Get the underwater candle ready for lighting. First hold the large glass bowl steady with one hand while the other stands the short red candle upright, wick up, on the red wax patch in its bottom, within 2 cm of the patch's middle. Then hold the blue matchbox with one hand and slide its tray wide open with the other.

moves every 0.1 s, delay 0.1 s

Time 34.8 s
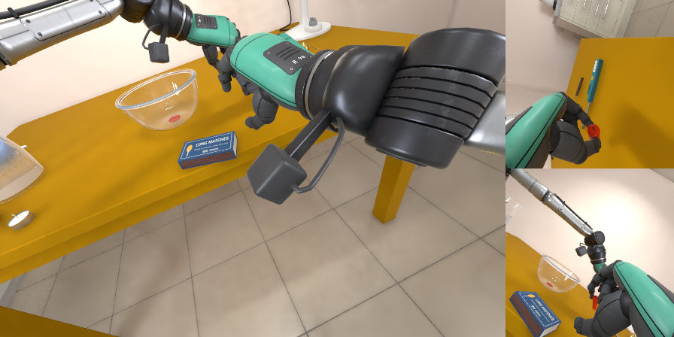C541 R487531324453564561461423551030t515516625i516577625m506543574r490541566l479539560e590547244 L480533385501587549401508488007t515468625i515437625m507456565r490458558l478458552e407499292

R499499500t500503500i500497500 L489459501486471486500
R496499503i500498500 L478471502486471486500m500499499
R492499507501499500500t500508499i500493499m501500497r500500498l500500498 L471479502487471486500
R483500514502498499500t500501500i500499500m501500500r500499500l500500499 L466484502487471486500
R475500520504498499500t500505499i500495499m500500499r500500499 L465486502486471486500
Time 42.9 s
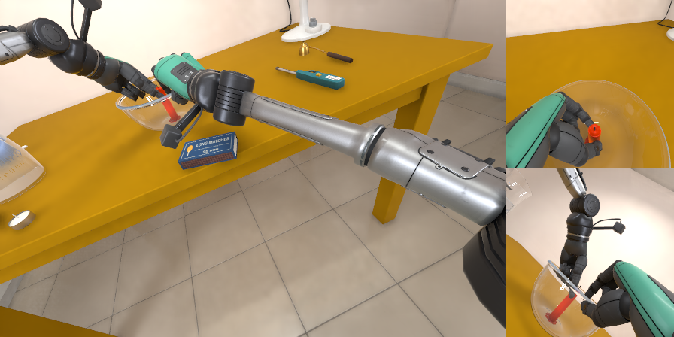C541 R445536364449555566453418532000t515541623i515561625m507544565r490542557l479541552e538535263 L427538385554583512539487409016t515474625i516432625m507455566r490458559l478459554e390497274

Lm499501507l501501504
Ll501501503
Lm500500503r500500502l500500502
Rt500502500i501494499 L500498499
Rt500501500i500498500 L500493499502500501500m500500501l500500501
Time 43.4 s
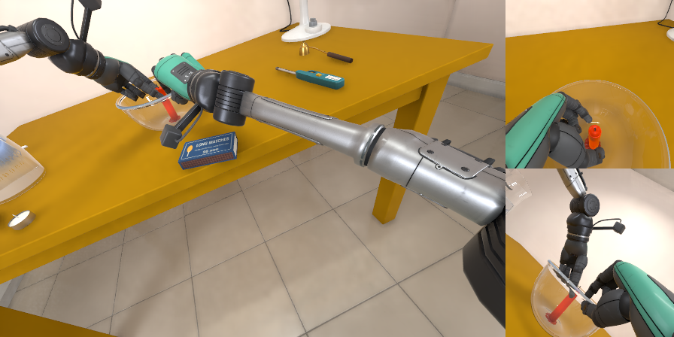C541 R445536364449555566453418532000t515541623i515561625m507544565r490542557l479541552e538535263 L427538385554583512539487409027t515482625i516424625m506456573r490458564l479461559e390497274

Rt500499500i500501500 L499485499504500502500r500501501
Rt500498500 L497472497508500503500
Rt500498500i500501500 L496462494512501505500t500496500i500502500r500501502
Rt500497500i500502500 L501464485519503509500t500494500i500504500e490488468
Rt500492500i500506499m500500502r500500501l500500501 L506474476526505512500e489484456
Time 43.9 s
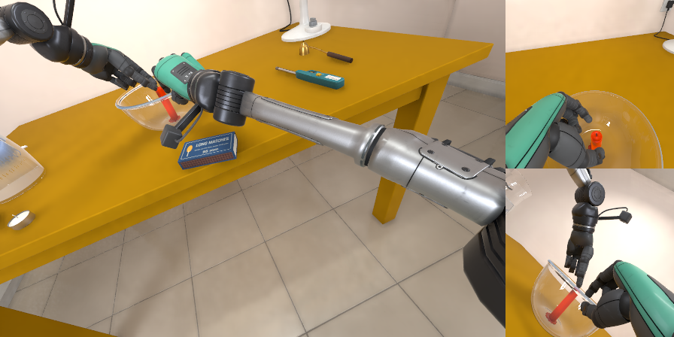C541 R445536364449555566453418532000t515540623i515563626m507544565r490542557l479541552e538535263 L426528384551584520539498408027t515482625i516424625m506456574r490459565l479461559e388495270

R502497497499500500500t500485501i500510500r500500502 L509487470528508512500t500495500i500504500e490483451
R505493493498501500500t500492501i500502500m500497504r500497504l500499505 L508493469527510511500t500496500i499504500e494485454
R511488487494502501500t500493500i500502500m499499507r500499506 L509497469525513511500i499504500e489501461
R518486481489504502500t500491500i500505500m499500506 L510499468524516511500i500501500e477529467
R522487477483506504500t500486500i500513500m500500503r500501503l500500502 L512499468524520511500t500494499i500505499m500500499r500500498l500500499
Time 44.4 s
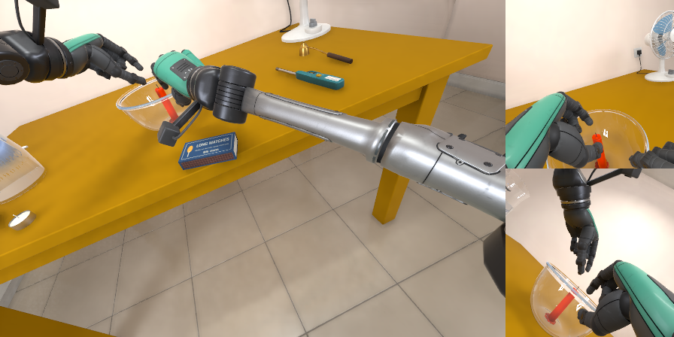C541 R448533360450558564455419538014t515528624i515570625m506542571r490540563l478540557e547533263 L429520370539576553519550415016t515474625i515430625m506456574r490459566l479461559e381493245

R523493476476508505500t500482500i500516500m500501502r500500502l500500502e535471496 L512499469524522511500t500498500i500502500m500500501r499500500l501500500
R524500478471510506500t500481500i500518500e530455493 L510505471522524511500t500495499i500506499m500500499r500500499l500500499
R526503481470511506500t500481500i500518500m500501502e523452492 L508514475519527509500t500503500i500500501m500500501r500500501l500500501
R525506482470511506500i500511500r500500501 L506521478515530508500
R525506483470511506500l501499501 L505522480513531508500
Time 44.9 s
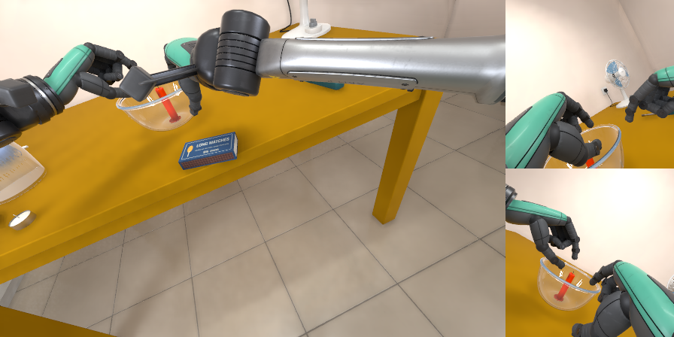C541 R459532350452575545468437571050t515504624i515593626m506544574r490540565l478540559e559520262 L434522357548562562482576437010t515470624i515434625m506457573r490460565l479461559e373509236

R524507482469510506500 L504522480511532507500
R524506483470510506500t500499500e511483493 L503521480509533506500
R522506484472510506500e510485493 L503521482506533504500
R521505486475509505500e508493496 L504521483503534503500
R516505489480506504500e506500498 L504520484500532502500
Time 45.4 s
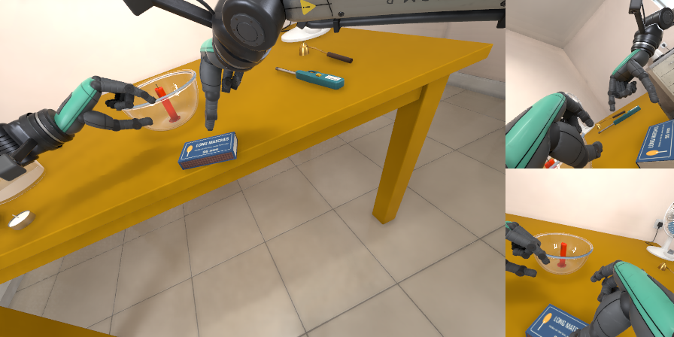C541 R471536340448585513489478597060t515496624i515598626m506544574r490540566l479539560e566511258 L438533345570560539447580472015t515474624i515432626m506457574r490460566l478461560e373511243

R511504493486504503500 L503517487498529502500
R506500496492502501500 L502512490498523501500
R502500498497501500500 L502508494499515500500
L501504498499508500500
hold
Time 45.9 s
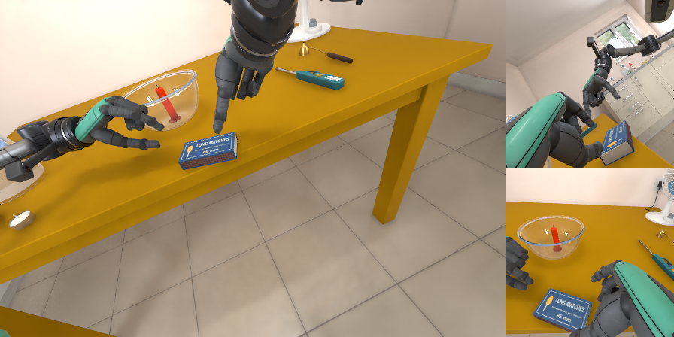C541 R476538336445584499497500600060t515496624i515598626m506544574r490540566l479539560e568511257 L440541337579562505438579497015t515474624i515432626m506457574r490460566l478461560e375517257

L500499500500501500500
L500499500
hold
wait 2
R500499499 L500498500
L501498500
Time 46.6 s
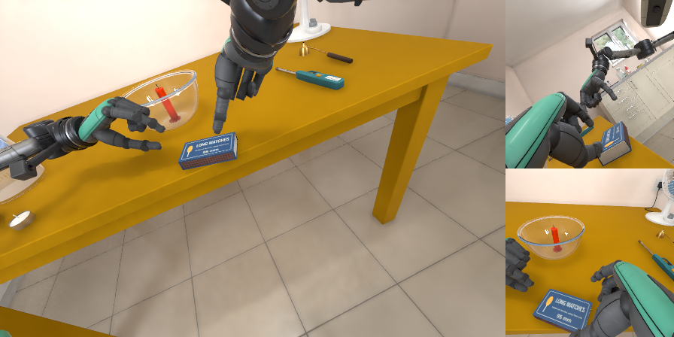C541 R476538336445584499497499600060t515496624i515598626m506544574r490540566l479539560e568511257 L440542337579562502438579498015t515474624i515432626m506457574r490460566l478461560e375518259

hold
hold
hold
R499506500 L502504499
R498514501t500502500i500498500 L505510499
R496525501t500504501i500497501m500500499l500500499 L509516499
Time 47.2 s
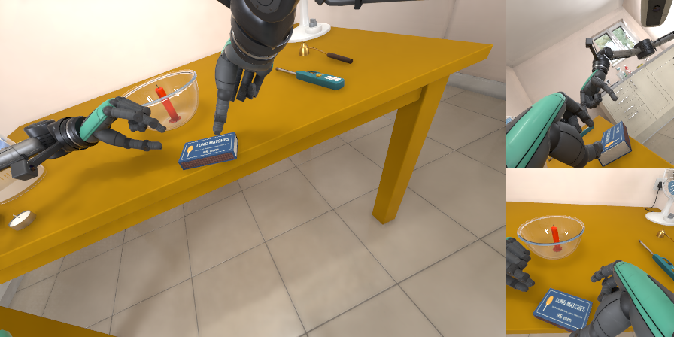C541 R476540336445584499497499600059t515496624i515597626m506544574r490540566l479539560e568512257 L441543337579562502438579498015t515474624i515432626m506457574r490460566l478461560e375518259

R495531502t500508501i500493501m500500497r500500497l500500498 L511519500
R495533501t500501500i499500500m500499500r500499500l500501500 L511518499
R497528500t500504500i500497500m500500499r500500499l500500499 L508514499
R499520499t500496499i500503499m500500502r500500502l500500501 L504507499
R500513500t500501500i501500500m500500501r500501500
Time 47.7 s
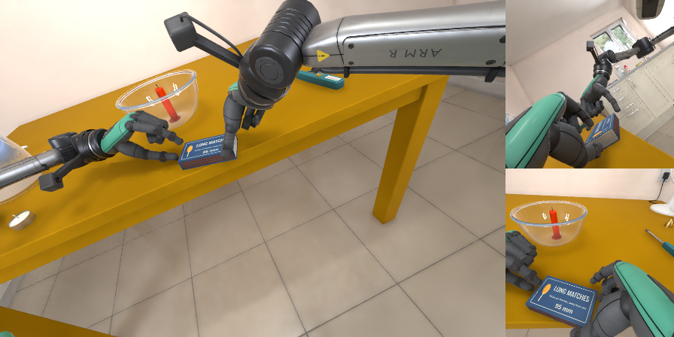C541 R474554336445584499497499600052t515502625i515593626m506543573r490540565l479539559e568518259 L445551337579562502438579498015t515474624i515432626m506457574r490460566l478461560e375520261

R500507500t500497499i500503499m500500501r500500501
Rt500498500
hold
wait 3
R501498500
hold
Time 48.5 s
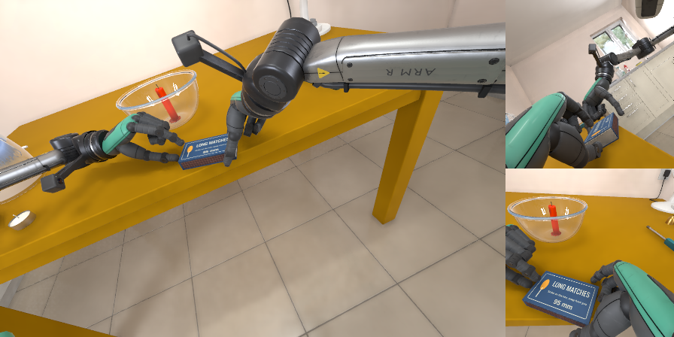C541 R474556336445584499497499600056t515498624i515596625m506543574r490540566l478539559e568519259 L445551337579562502438579498015t515474624i515432626m506457574r490460566l478461560e375520261

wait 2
Rt500502500i500497500 L500500500
Rt500505500i500494500
hold
Rt500504500i500495500
Rt500504500i500494500
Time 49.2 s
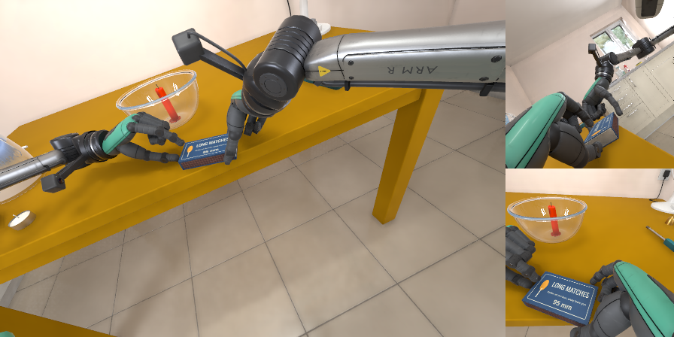C541 R474556337445584499497499600050t515502625i515591625m506543574r490540566l478539559e568519259 L445551337579562502438579498015t515474624i515432626m506457574r490460566l478461560e375520261

Rt500504500i500494500
Rt500504500i500494500
Rt500504500i500495500
Rt500504500i500495500
hold
Rt501510500i501490500m500500497r500500497l501501498
Rt500515499i501486499
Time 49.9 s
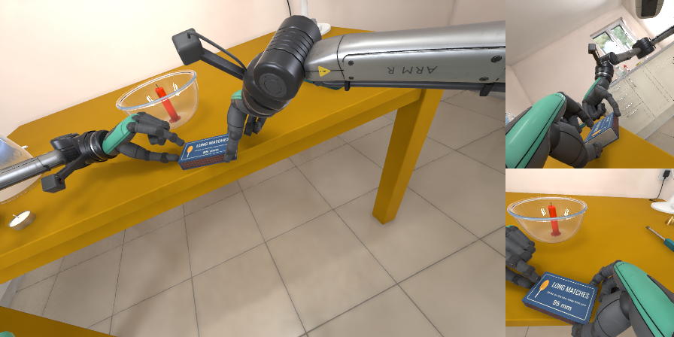C541 R474556337445584499497499600041t515507624i515583625m506543574r490540566l478539559e568519259 L445551337579562502438579498015t515474624i515432626m506457574r490460566l478461560e375520261

Rm500500497r500500497l501500497 L501499500
Rt500516499i501485498m500500497r500500497l500500498 L504499500
Rt501515499m500500497r500500497l500500498 L509500500
Rm500500497r500500497l500500498 L514500500
Rm500500497r500500497l501501498 L517501500
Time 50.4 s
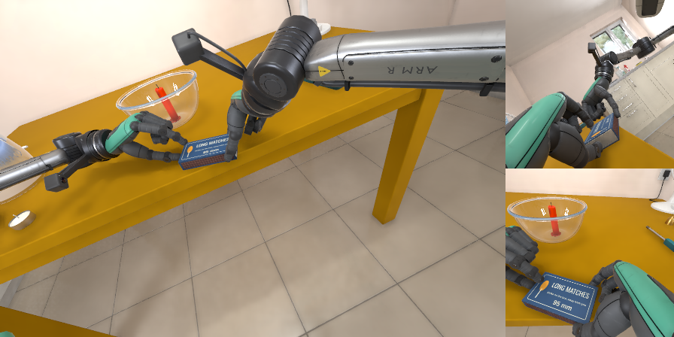C541 R474556337445584499497499600039t515509624i515581625m506543569r490540561l479540556e568519259 L448551337579562502438579498015t515474624i515432626m506457574r490460566l478461560e376520262

L515501499
Rm500500497r500501497l500501498 L511501500i500505499
Lt500497500i500506499l500500499
L501501500t501492499i501509498m500500497r500500498l501500498
Rm500501498r499501499l500501498 L499502499r500500497l501500497
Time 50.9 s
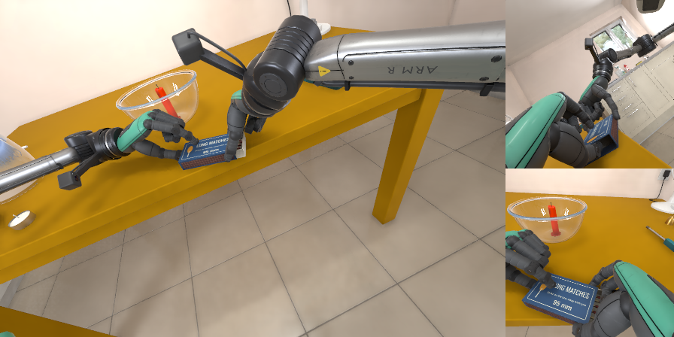C541 R474556337445584499497499600039t515509624i515581625m506544565r491541557l479541553e568519259 L453552337579562502438579498012t515473624i516437625m506457574r490460566l478461559e376521263

L499502499t500493499i500505499m500500497
Lt500496499i500503499m500500497r500500497l500500498
Rm500501499r500502499 L500501500t500497499l500499498
L500501500t500497499i500502499m500500498r500499498
Li500502500
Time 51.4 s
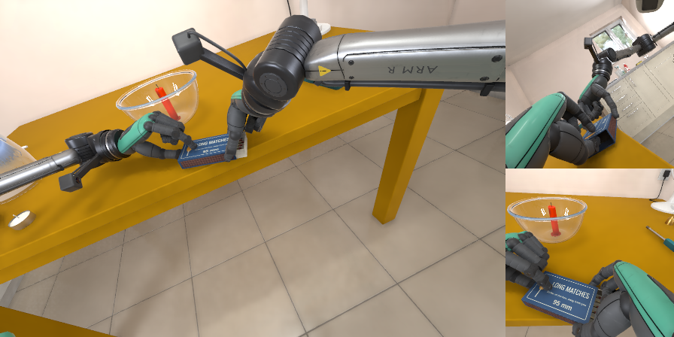C541 R474556337445584499497499600040t515509624i515581625m506545563r490542556l478542551e568519259 L453553337579562502438579498000t516465623i516444623m506457569r490460562l479460556e376521263

hold
Lt500497500i500502500m500500499r500500499l500500499
Lt500495499i500504499m500499498r499500498
Rt501508500i501493500 Lt501494498i501506498l500499498
R500500500500500499500t501500500i500499500 Lt500492498i501507498m500499498r500499498
R502500500500500498500t500499500i500501500 Li501508498m500500498r500499498l500499498
R504499500500500497500t500499500i500501500 Lt501492498i502509497m500500497r500499498
R506499500500500494500t500498500i500502500 Lt501492497i502511496r500499498l500500498
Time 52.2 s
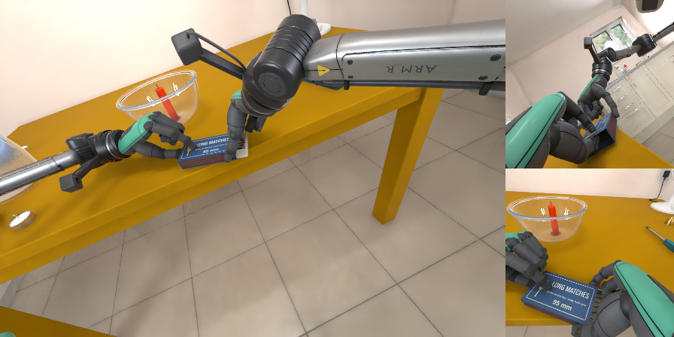C541 R475556337447585499497499600043t516507624i515583625m506545563r490543556l478542551e568518259 L453553337579561502439579498000t515462623i516445624m506456566r490458558l478459553e376522263

R509499500500500491500t500498500i500502500 Lt501491498r500499498
R510499500500500491500t499496500i500506500m500499504r500498503l500499503 Lm500499499
R509498500500500492500m500498507r500497504 Ll500499499
R506499500500500495500t500499500m500499508r500499505l501498506
Rt500501500m500499507r500499503l500499503
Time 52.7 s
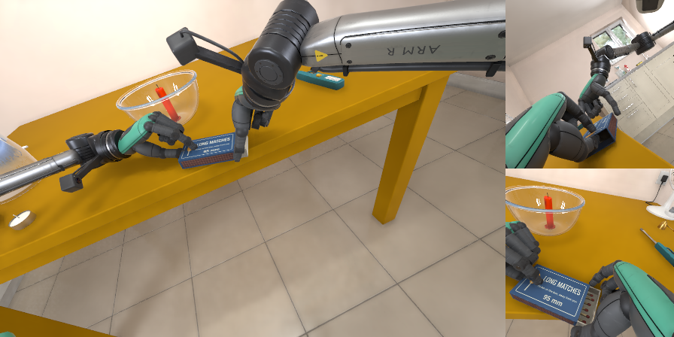C541 R479556337458591499497500600049t515503625i515589625m506544568r490541559l478541553e567514258 L453553337579561502439579498000t516462623i517445624m506455563r490457556l478458551e376522263

Rm500500505l500500503
Rt500502500i500498500r500499505l500499504
Rt500504500i500495500
Rt500504500m500500501
Rt500504500i500495500
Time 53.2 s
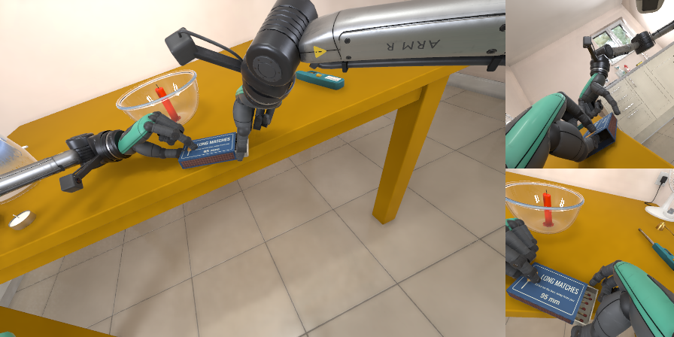C541 R480556337459591499497500600044t515506624i515586625m506543574r490540565l478539560e567514258 L453553337579561502439579498000t516462623i517445624m506455563r490457556l478458551e376522263

Rt500504500i500495500
Rt500504500i500495500
Rt500499500i500495500
Rt500501500i500498500
Rt500506500i500495500m500500499r500501499l501500499
Rt501511500i501491499m500500497r500500497l501500497
Rt501512500i501489499
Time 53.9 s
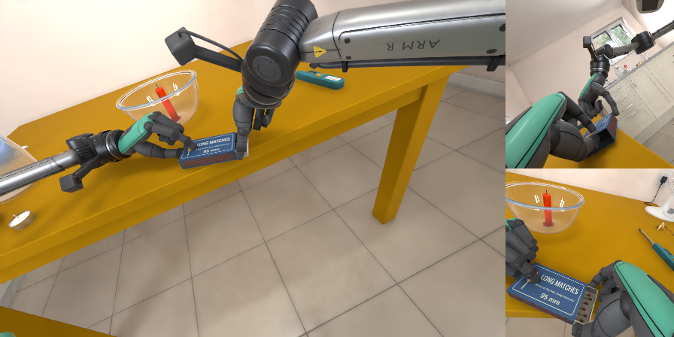C541 R480556337459591499497500600039t515508624i515581626m506543574r490540566l478539560e567514258 L453553337579561502439579498000t516462623i517445624m506455563r490457556l478458551e376522263

R505500499t501513499i501488498m500500497r500500497
R511500500i501488499m500500497r500500497l501500497
R519500500m500500497
R526499501t500512499m500500497r500500497
R529499501m500500497r500500497l500500498
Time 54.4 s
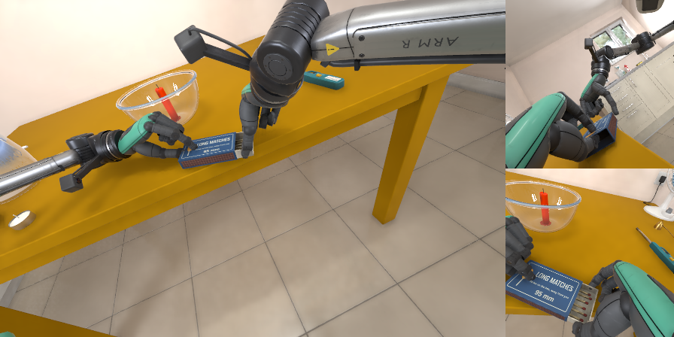C541 R483556337459591499497500600037t515510624i515580625m506543569r490540561l479539555e570515257 L453553337579561502439579498000t516462623i517445624m506455563r490457556l478458551e376522263

R528499501
R523499500m500500497r500501498l500501498
R516499500
R509499500
Rm500501498r499501499l500501499
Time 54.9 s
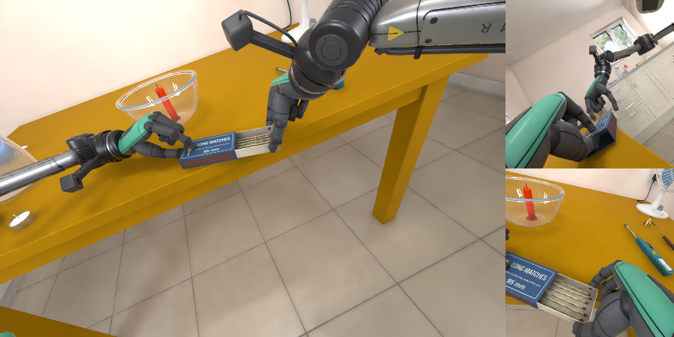C541 R495556337459591499497500600037t515510624i515580626m506544565r491540558l479540553e578516254 L453553337579561502439579498000t516462623i517445624m506455563r490457556l478458551e376522263

hold
hold
R497499502m500501499r500501499l500501499 L497500502
R494499504 L494500504
R490499507 L490500507
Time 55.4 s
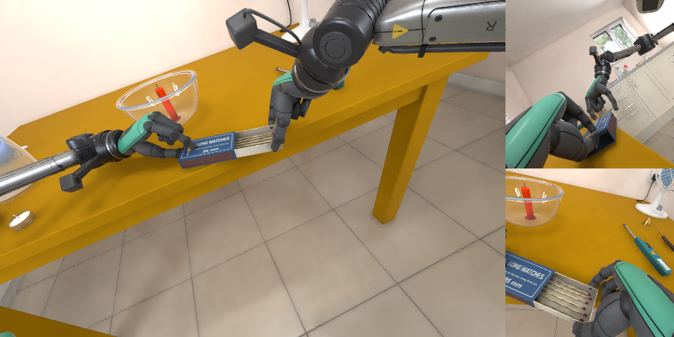C541 R496556338459591499497500600038t515510624i515580626m506545563r490542557l478541552e578516254 L452553338579561502439579498000t516462623i517445624m506455563r490457556l478458551e376522264

R487499509r500502499 L488500509
R488499508 L489500508
R491499506 L491500506t501494498i501509497
R495499503 L495499503t500498499i500503499
L499498501t500501500i500499500
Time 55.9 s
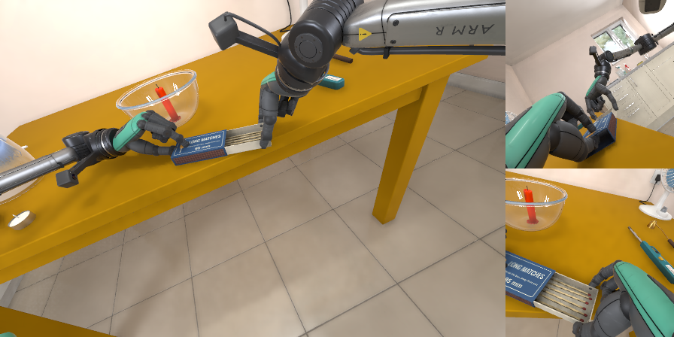C541 R491556341459591499497500600038t515510624i515580626m506545563r490543556l478542551e573516257 L447553341579561502439579498000t516463623i516444624m506455563r490457556l478458551e377523265

L500497500t500501500i500499500
L499497500t500501500i500498500
L496497500t500502500i500497500
L492498500t500506500i499493500m500500502r500501501l500501501
L487498499t500508500i499492500r500502504l501503503
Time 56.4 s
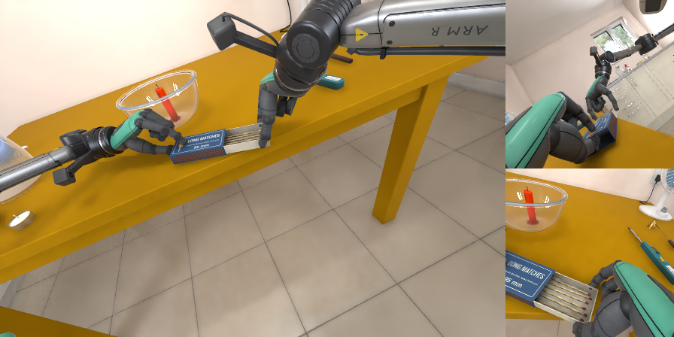C541 R490556341459591499497500600038t515510624i515580626m506545563r490543556l478542551e572516257 L445552341579562502438579498004t515466624i516440624m506455564r490457556l478458551e377523265

L482499499i499493501m500501504r500501504l501502505
L478499499t500504501m500502508r500501507l501501503
Rt501509500i501491499 L477497499t500503501i500496501l500499504
Rt500503500i500497500 L479490497t500508500i500492500r500501505l500501504
Rt500499500i500501500 L481482493t500502500i500498500m500500502r500500502l500501504
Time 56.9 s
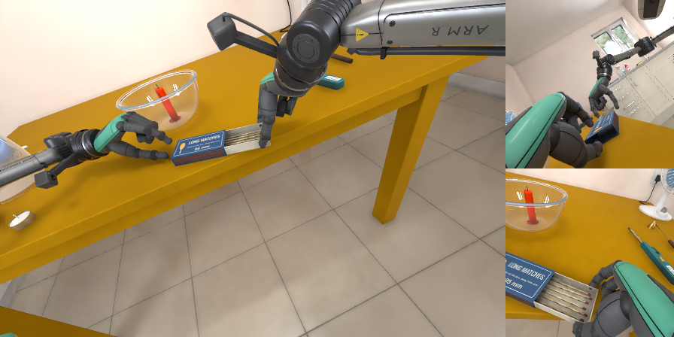C541 R490556341459591499497500600039t515509624i515580626m506545563r490543556l478542551e572516257 L436551341579562502438579498015t515474625i515432626m507457572r490459564l478460556e376522264

Rt500499500 L484477491t500506500i500495500m500500502r500500502e496494487
R501497499t500498500i500502500 L486475489t500509500i500491500e496493486
R502488499t500498500i500502500 L488475488t500513500i500487500
R505475500t500495500i500507500m500499502r500499501l500499501 L490475488
R512461500t500490500i500512500m500499505r500499502l500500503 L491474487
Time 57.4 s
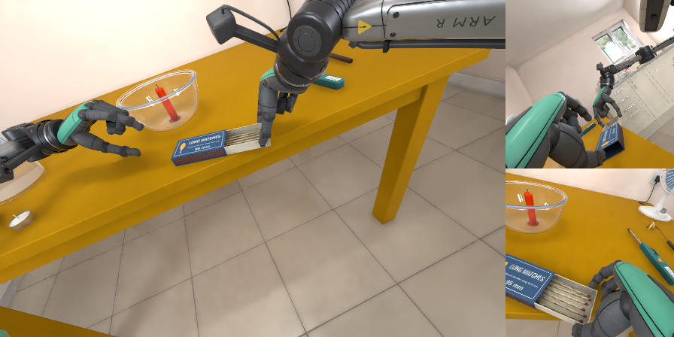C541 R491553341459591499497500600043t515507624i515583626m506545563r490543556l478542551e572516257 L429539336579562502438579498035t515487624i515419626m507457574r490459566l478461559e375517258

R517453500t500492500i500511500m500499506r500498506l500499503 L492476488
R517456499m500500506r500499504l501498506 L494484492
R513467499m500500506r500498506 L498493496
R507482500m500499505r500499505l500500503
Rl500500502
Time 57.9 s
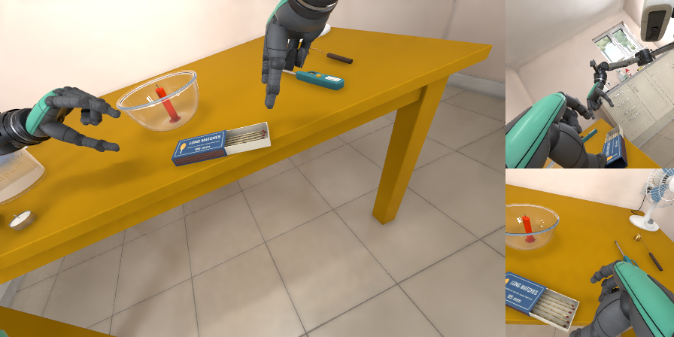C541 R498534342459591499497500600057t515498624i515595626m506544571r490541563l479539557e574509254 L426532332579562502438579498039t515490624i515416626m507457574r490459566l478461559e374514253

Rm500500502l500500502
Rr500500501
hold
hold
hold
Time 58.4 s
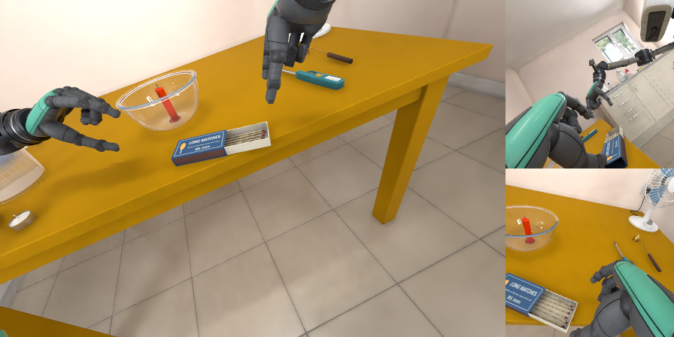C541 R498533342459591499497500600057t515498624i515595626m506544574r490540566l478539560e574508254 L426532332579562502438579498039t515490624i515416626m507457574r490459566l478461559e374514253

hold
hold
hold
hold
hold
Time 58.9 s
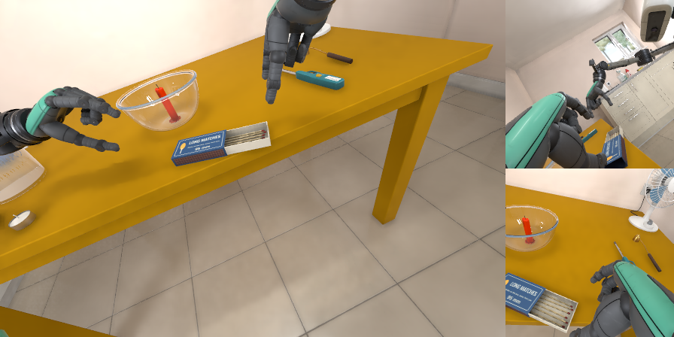C541 R498533342459591499497500600057t515498624i515595626m506544574r490540566l478539560e574508254 L426532332579562502438579498039t515490624i515416626m507457574r490459566l478461559e374514253

done
